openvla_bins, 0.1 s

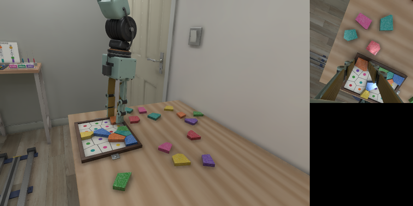R -169 48 710, -14 94 30, 71 30 -63, 57. Camera 356, 7 -93 -37

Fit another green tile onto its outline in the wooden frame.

128 125 127 128 128 128 97
